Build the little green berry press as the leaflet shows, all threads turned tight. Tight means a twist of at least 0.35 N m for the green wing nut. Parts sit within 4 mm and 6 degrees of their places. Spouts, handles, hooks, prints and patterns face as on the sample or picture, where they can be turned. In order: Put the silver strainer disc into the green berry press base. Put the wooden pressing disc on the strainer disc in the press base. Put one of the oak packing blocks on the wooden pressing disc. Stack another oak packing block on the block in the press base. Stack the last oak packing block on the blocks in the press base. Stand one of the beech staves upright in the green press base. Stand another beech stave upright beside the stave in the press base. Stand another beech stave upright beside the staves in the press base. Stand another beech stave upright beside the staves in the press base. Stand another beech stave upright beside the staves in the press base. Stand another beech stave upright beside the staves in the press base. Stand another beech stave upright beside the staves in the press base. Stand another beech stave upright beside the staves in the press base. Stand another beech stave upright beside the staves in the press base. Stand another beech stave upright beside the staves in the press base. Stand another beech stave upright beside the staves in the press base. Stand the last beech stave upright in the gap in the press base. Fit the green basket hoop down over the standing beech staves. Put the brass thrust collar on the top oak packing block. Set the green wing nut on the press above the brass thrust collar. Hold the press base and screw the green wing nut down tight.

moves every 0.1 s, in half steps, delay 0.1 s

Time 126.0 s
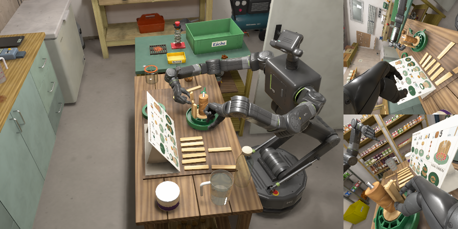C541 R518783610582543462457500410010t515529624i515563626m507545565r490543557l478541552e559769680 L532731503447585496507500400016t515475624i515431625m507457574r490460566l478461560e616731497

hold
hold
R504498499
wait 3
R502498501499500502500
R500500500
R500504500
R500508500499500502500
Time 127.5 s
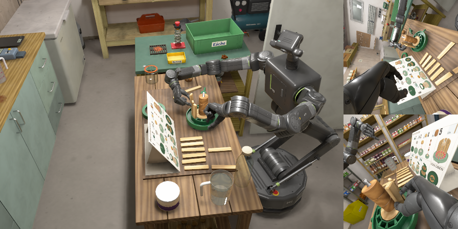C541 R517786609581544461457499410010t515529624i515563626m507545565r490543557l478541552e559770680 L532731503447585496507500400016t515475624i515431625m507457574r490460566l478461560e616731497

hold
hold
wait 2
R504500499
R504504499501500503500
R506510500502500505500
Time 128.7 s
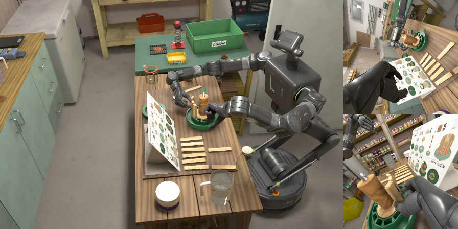C541 R518791609578550463458499409010t516529624i515563626m507545565r490543557l478541552e560772681 L532731503447585496507500400016t515475624i515431625m507457574r490460566l478461560e616731497

hold
Rt500508498i501493499r500500501l501500501
hold
R502498501
hold
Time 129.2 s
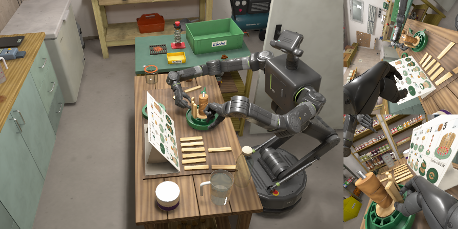C541 R519792609577551462457499410010t516529624i515563626m507545565r490542558l479541553e560772683 L532731503447585496507500400016t515475624i515431625m507457574r490460566l478461560e616731497

hold
Rt500504499i501496499
Rt500501500i500501500
Rt500499500
Rt500498500i499502500
Rt500498500i499503500
Rt500498500i499504500
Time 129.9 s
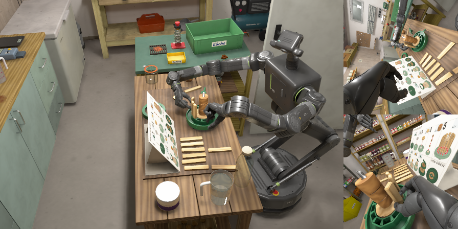C541 R519792609577551462457499410013t516527625i515564626m507545565r490542558l479541553e560772683 L532731503447585496507500400016t515475624i515431625m507457574r490460566l478461560e616731497

Rt500496500i500509500m500499503r500499502l500499502
Ri500509500m500498504r500498503l500498503
Rt500499500i500509500m500500503r500499503l500499502
Rt499501500m500500502l500500502
R501496498t500502500i499508500m500500502r500500502l500500502
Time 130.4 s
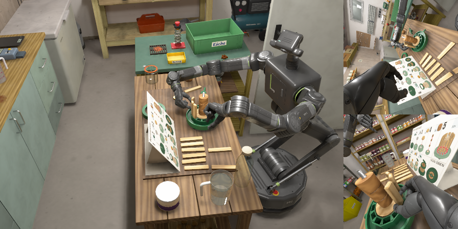C541 R519792609577551463457499410017t515523624i516566625m507544569r490541561l478540555e560772683 L532731503447585496507500400016t515475624i515431625m507457574r490460566l478461560e616731497

R496494501i499509501r500500502
R486490504m499500502r500500502l500500502
R475484510i499507501m499500502r500500502
R470472506501498503500m500500502r500500502l501500502
R472454496502496505500i500496500m500500502
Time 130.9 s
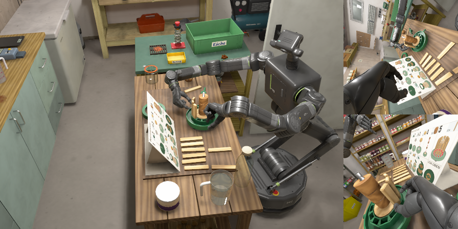C541 R515790610577551463457499410019t515525624i515575626m506543572r490541564l478540558e559771680 L532731503447585496507500400016t515475624i515431625m507457574r490460566l478461560e616731497

R480436474505496510500i500494500m500500502r500500501
R491420452507494515500m500500502r500499501
R503416433509492522500
R510430419510490527500e492440446
R514458407511490529500e496448439
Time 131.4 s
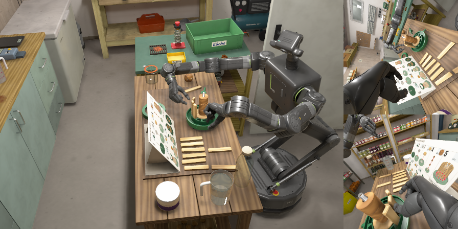C541 R511774600572562470462499408017t515525624i515570626m506543574r490540566l479540559e555758668 L532731503447585496507500400016t515475624i515431625m507457574r490460566l478461560e616731497

R513486398512490532500e500462428
R514508395513488536500
R514520395512488538500
R514524401510488538500
R513524403510488538500 L503496503
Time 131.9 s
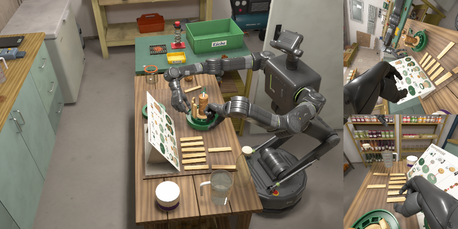C541 R512774575553583484471500404017t515525624i515569626m506543574r490540566l479540559e555749651 L532731503447585496507500400016t515475624i515431625m507457574r490460566l478461560e616731497

R514526407509488539500
R514526412507488539500
R514528418507488539500
R516528421505488540500e521492442
R514528424505486540500e525490447
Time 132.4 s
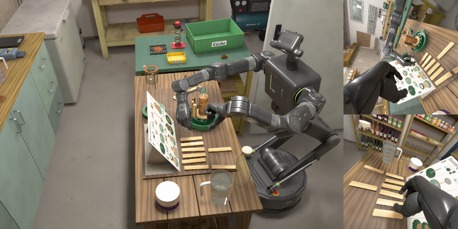C541 R514782553525597496482500402016t515525624i515569626m506543574r490540566l479540559e559747633 L532731503447585496507500400016t515475624i515431625m507457574r490460566l478461560e616731497

R514528431505486540500e523494453
R513530434505488540500e522504457
R514528437503488539500e520508467
R514530443501488539500
R514530448501486539500
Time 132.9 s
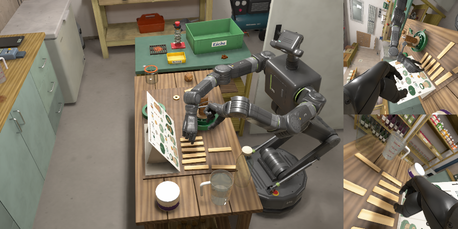C541 R515790535491600501493500400016t515525624i515569626m506543574r490540566l479540559e564746622 L532731503447585496507500400016t515475624i515431625m507457574r490460566l478461560e616731497

R513530452499486540500
R514530456499486540500
R511532464497488537500
R510530467498488535500
R509524476497490531500
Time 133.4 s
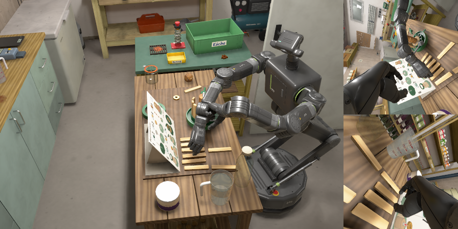C541 R516798523459591498505500400016t515525624i515569626m506543574r490540566l479540559e566750619 L532731503447585496507500400016t515475624i515431625m507457574r490460566l478461560e616731497

R508514484498492523500
R506508494498496512500
hold
hold
hold
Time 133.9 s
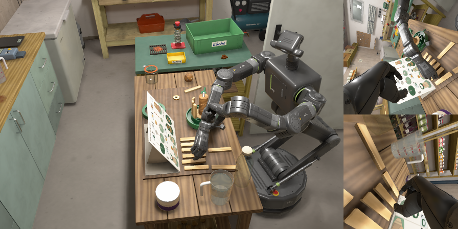C541 R517801520448585495509500400016t515525624i515569626m506543574r490540566l479540559e566752618 L532731503447585496507500400016t515475624i515431625m507457574r490460566l478461560e616731497

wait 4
R501496504
R500496506
hold
R501498504499500502500
hold
hold
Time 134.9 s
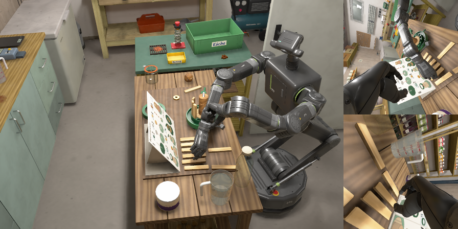C541 R516801520447585495509500400016t515525624i515569626m506543574r490540566l479540559e566752619 L532731503447585496507500400016t515475624i515431625m507457574r490460566l478461560e616731497

R503504503
R503514503
R504528501
R502536501
R502540501e510538489
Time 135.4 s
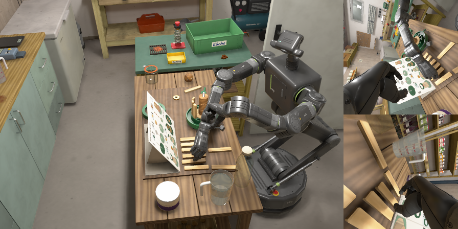C541 R517804520447585495509500400016t515525624i515569626m506543574r490540566l479540559e566753618 L532731503447585496507500400016t515475624i515431625m507457574r490460566l478461560e616731497

R501536503e510538491
R503526503
R503514503
hold
hold
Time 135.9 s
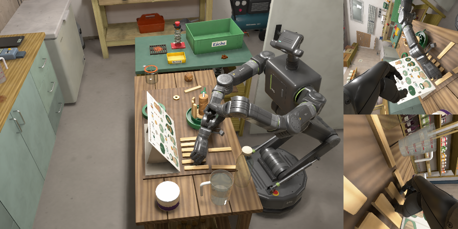C541 R517812520447585495509500400016t515525624i515569626m506543574r490540566l479540559e568760617 L532731503447585496507500400016t515475624i515431625m507457574r490460566l478461560e616731497

R501500503
hold
Ri500499500
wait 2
Rt500505500i500494500
hold
Rt500506500i500493500
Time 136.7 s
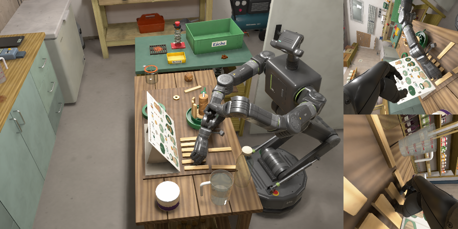C541 R517812519447585495509500400013t514527625i515567626m506543574r490540566l479540559e568760617 L532731503447585496507500400016t515475624i515431625m507457574r490460566l478461560e616731497

Rt500505500i501492500
Rt500505500i501491499
Rt500503499i501493498
Rt501508497i502488496m500500498r500500498l500500499
Rt502513495i503483494m500500497r500500497l500500497
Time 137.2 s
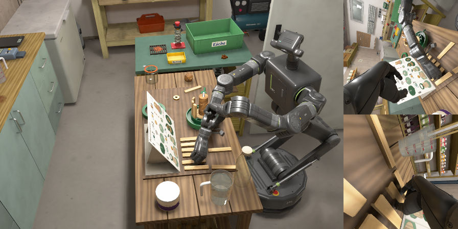C541 R517812519447585494510500400009t515530625i515565626m506543574r490540565l479540559e568760617 L532731503447585496507500400016t515475624i515431625m507457574r490460566l478461560e616731497

R500496506t502515495i503483494
R502490507m500500497r500500497
R502474513501502496500m500500497r500500497l501501498
R504454525500504494500t501510498i502489497m500500497l501501498
R505440544500508487500t501506499i501493499m500500497r500500497l501501498
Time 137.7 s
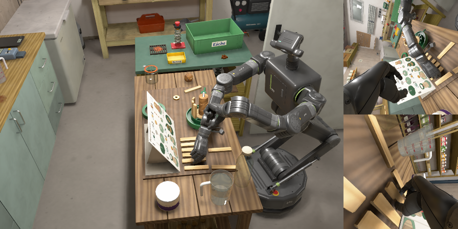C541 R517810521448585496509500400008t515530624i515563626m507544570r490540561l479540556e567759618 L532731503447585496507500400016t515475624i515431625m507457574r490460566l478461560e616731497

R505434570501512479500t501507498i501493498m500500497l500500498
R505432587501516473500t501509498i501492498m500500497r500501498l500500498e462456576
R506430598501520468500t501510497i501490497m500500497
R507430600499522466500t501512497i501489497r500501498l500501498
R507430600498522465500t501513496i502487496m500501498
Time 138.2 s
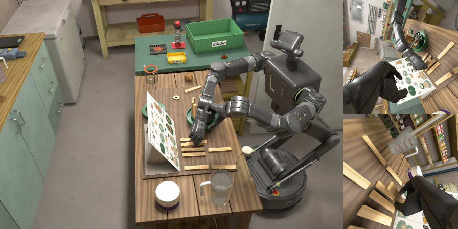C541 R519793542468595501494499400009t515530624i515563626m507544565r490541558l479541553e557748640 L532731503447585496507500400016t515475624i515431625m507457574r490460566l478461560e616731497

R507428600498522465500t501514496i502486496m500501498r499501498
R507428598496520464500t501515496i502484495e489472579
R506428596494520464500r499501499
R505430593494522464500r500502499
R504432591494522464500
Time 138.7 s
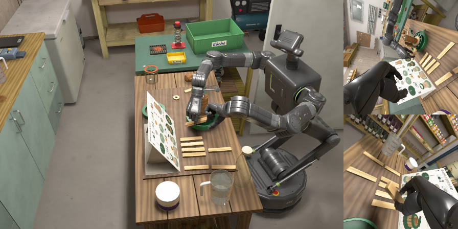C541 R521777563494600500478499402009t515530624i515563626m507545563r490542556l478542551e555742657 L532731503447585496507500400016t515475624i515431625m507457574r490460566l478461560e616731497

R505430589491522465500
R505430587489522466500
R504432584487522466500e510488567
R505438582487522466500
R504446578486522467500
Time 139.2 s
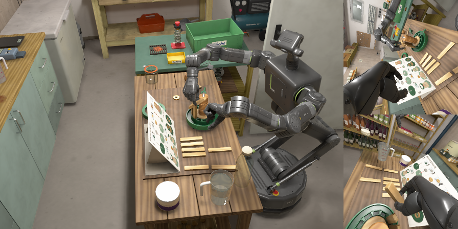C541 R523761584523597489460499409009t515530624i515563626m507545563r490543556l478542551e556739675 L532731503447585496507500400016t515475624i515431625m507457574r490460566l478461560e616731497

R504458573484522469500t501511497i502489497
R503466569484522469500t501509498i502491498l500500499
R504474567483520471500t501507498i501493498r500500501l501500500
R504480565481522470500m500500501r500499501l500500501
R505492563480522472500m500500502
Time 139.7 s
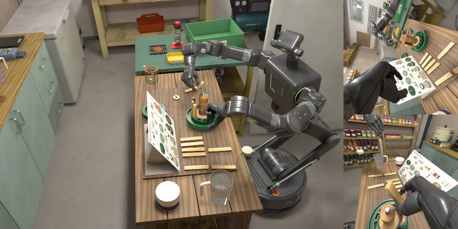C541 R525751601543585470443499418010t515529624i515563626m507545563r490543556l478542551e560742691 L532731503447585496507500400016t515475624i515431625m507457574r490460566l478461560e616731497

R506508560478522473500r500499501e531528568
R506526555478520473500
R505546553477520475500
R506566549477522475500
R507588545475522476500
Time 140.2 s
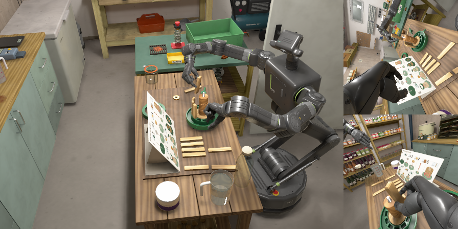C541 R526757614553566446429500430010t515529624i515564626m507545565r490542557l478542552e569750708 L532731503447585496507500400016t515475624i515431625m507457574r490460566l478461560e616731497

R506598538474520478500
R501598528477518481500
R497584514484514486500e527532520
R491562497488510492500
R488536485t500508498i501491498
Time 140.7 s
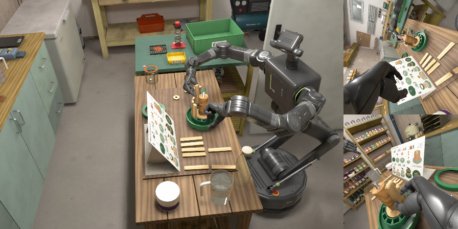C541 R526778620552545427418500442010t515529624i515564626m507545565r490542557l478542552e580762720 L532731503447585496507500400016t515475624i515431625m507457574r490460566l478461560e616731497

R492518482i501492498
R494506487500500500500
hold
hold
hold
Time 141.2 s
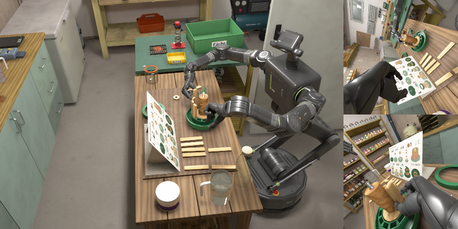C541 R524783617551543426418500443010t515529624i515564626m507545565r490542557l478542552e579765718 L532731503447585496507500400016t515475624i515431625m507457574r490460566l478461560e616731497

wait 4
R503496497
hold
hold
hold
R503500499 L502506505
R503502499 L501516509
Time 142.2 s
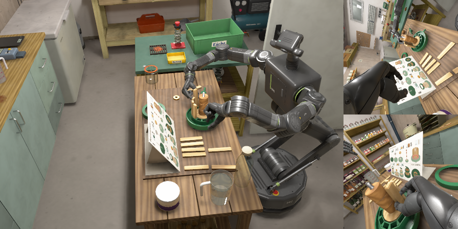C541 R524782617551543426418500443010t515529624i515564626m507545565r490542557l478542552e579765718 L532731503447585496507500400016t515475624i515431625m507457574r490460566l478461560e616731497

R501506498502500501500 L497532516
R500508500 L495542521
R502510501 L493550525
R502510501 L496548524e509536486
R503506499 L497538520
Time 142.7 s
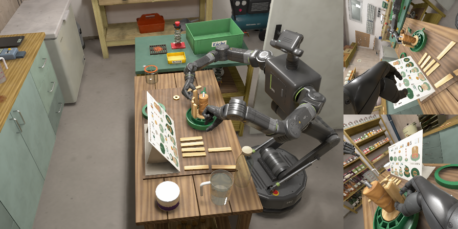C541 R524785617551544426418500443010t515529624i515564626m507545565r490542557l478542552e578766717 L530739507447585496507500400016t515475624i515431625m507457574r490460566l478461560e616739494

R503504499 L500524513
L500512506
hold
hold
hold
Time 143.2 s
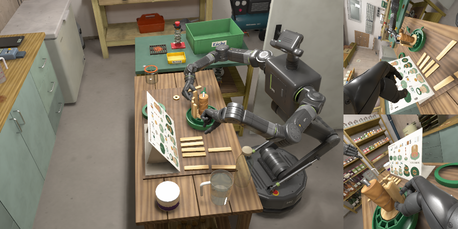C541 R524786617551544426418500443010t515529624i515564626m507545565r490542557l478542552e578766717 L529745510447585496507500400016t515475624i515431625m507457574r490460566l478461560e618743493

hold
hold
hold
Rt502508499 L503496497
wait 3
R503500499502500501500
R503504499
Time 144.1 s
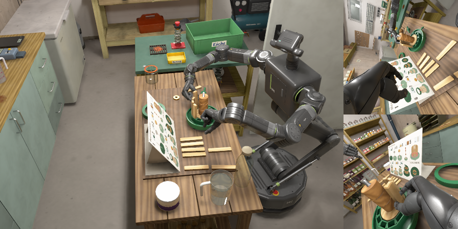C541 R524786617551544426418500443010t516529625i515564626m507545565r490542557l478542552e578766717 L529745510447585496507500400016t515475624i515431625m507457574r490460566l478461560e618743493

R503510497505500504500
R506516496507500505500
R506516496507500505500
R506518496507500505500
R505514498507500505500
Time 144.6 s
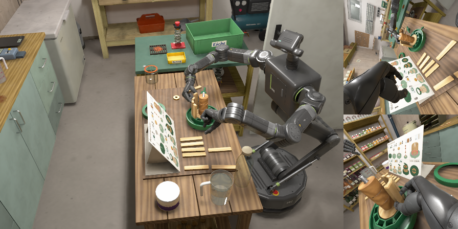C541 R524789616550548428418501443010t516530625i515564626m507545565r490542557l478542552e578766717 L529745510447585496507500400016t515475624i515431625m507457574r490460566l478461560e618743493

R505508498
R503502499501500503500t500508498
hold
hold
hold
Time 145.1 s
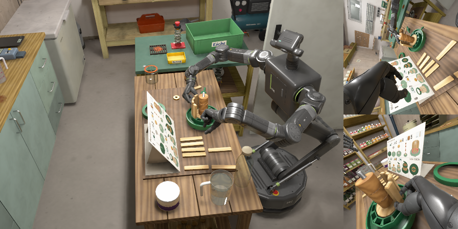C541 R525792616549551429418500443010t516529625i515563626m507545565r490542557l478542552e578766717 L529745510447585496507500400016t515475624i515431625m507457574r490460566l478461560e618743493

hold
Rt500504499i501496499
Rt500501500i500501500
Rt500499500
Rt500499500i499502500
Rt500498500i499503500
Rt500498500i499504500
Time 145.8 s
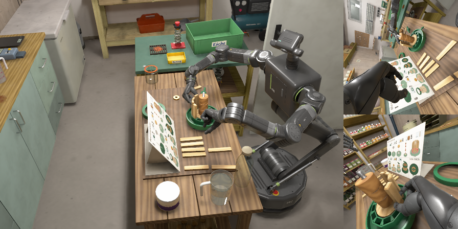C541 R525792616549551429418500443012t516527625i515564626m507545565r490542557l478542552e578766717 L529745510447585496507500400016t515475624i515431625m507457574r490460566l478461560e617743493

Rt500496499i500507500m500499503r500499502l500500501
Rt500497499i500508500m500499505r500499504l501497503
Rt500499499i500508500m500501504l501498504
Ri499509501m499501504l500499502
R500496500m500500502r500500502l500500502
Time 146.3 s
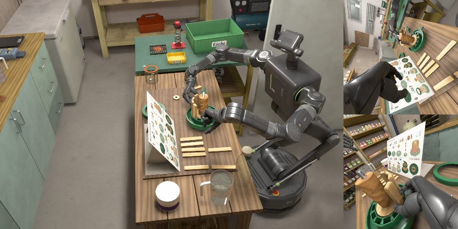C541 R525792616549551429418500443016t515524624i516565624m507544569r490541561l479539555e578766717 L529745510447585496507500400016t515475624i515431625m507457574r490460566l478461560e617743493

R497494503i499509501m500500502r500500502
R490490511i499509501m500500502
R482486521i499509501r500500502l501500502
R474478520503498503500i499506501m500500502r500500502
R465474509507496505500i500498500r500500502 L504498499
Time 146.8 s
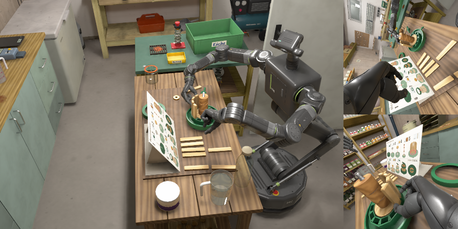C541 R521790619549552430418500443021t516524624i515575626m506544573r490541564l479539558e578766717 L529745510447585496507500400016t515475624i515431625m507457574r490460566l478461560e617743493

R456470480513490511500i500494500m500499501l500500502
R450474448520486516500m500499501r500499501e439478427
R450474425525484519500i500496500l500500501e429470407
R452474415526482522500e434462398
R460474416527482525500
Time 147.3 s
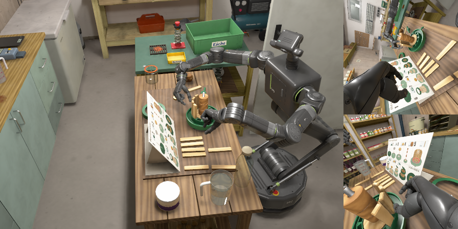C541 R510785610549566443424500435018t516524624i515570626m507543574r490540566l479539560e567762704 L529745510447585496507500400016t515475624i515431625m507457574r490460566l478461560e618743493

R464474415527482526500
R471476420524482528500
R477478422524482528500
R484478424523482530500
R490480426522482529500
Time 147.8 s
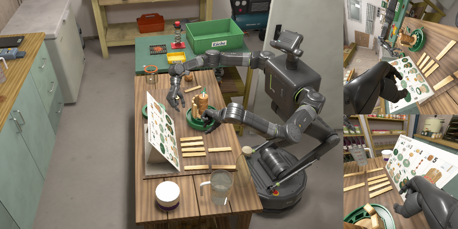C541 R501780590539586467436500423017t516524624i515569626m507543574r490540566l479539560e556752678 L529745510447585496507500400016t515475624i515431625m507457574r490460566l478461560e618743493

R496488428519482530500
R501498432519482530500
R508508435519482530500e503478433
R514514437518482532500
R521518442516482531500
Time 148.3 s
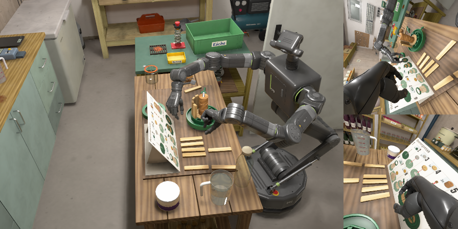C541 R500781572517598490450500413017t516524624i515569626m507543574r490540566l479539560e554744656 L530745510447585496507500400016t515475624i515431625m507457574r490460566l478461560e618743493

R526520444516480533500
R531520448514480533500
R538520448514482533500
R545520452512482532500e505488480
R550520454511482534500
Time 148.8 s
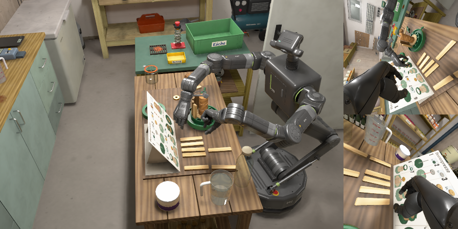C541 R507787559490599504465500406017t516524624i515569626m507543574r490540566l479539560e555742649 L530745510447585496507500400016t515475624i515431625m507457574r490460566l478461560e618743493

R555522458509482535500
R561522460509480535500
R566524464507480534500
R573522467507480534500
R579522469507482534500
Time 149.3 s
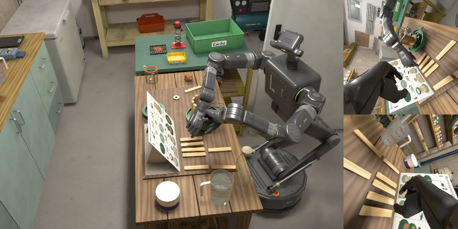C541 R519792549463593507479500402017t516524624i515569626m507543574r490540566l479539560e556740646 L530745510447585496507500400016t515475624i515431625m507457574r490460566l478461560e618743493

R585522471504482536500e508490473
R590526473504482536500
R595526477502480535500
R597524479501482534500
R593522482499482532500
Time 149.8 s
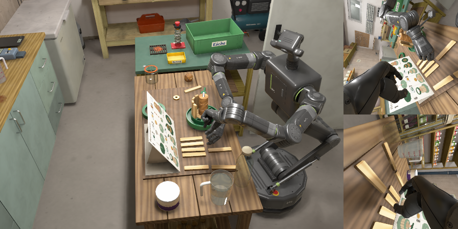C541 R540798542436577503496500400017t516524624i515569626m507543574r490540566l479539560e558739640 L530745510447585496507500400016t515475624i515431625m507457574r490460566l478461560e618743493

R579516486501486528500e512510460
R558512493501490520500e512504466
R535506498500494511500
R515502501499498504500
hold
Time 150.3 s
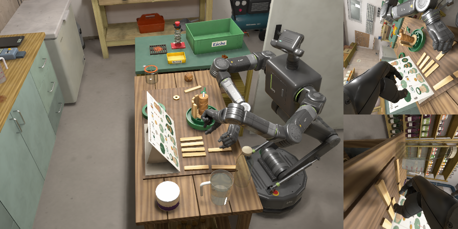C541 R554801538424564496505500400017t516524624i515569626m507543574r490540566l479539560e560741632 L530745510447585496507500400016t515475624i515431625m507457574r490460566l478461560e618742493

hold
hold
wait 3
R501498504
hold
hold
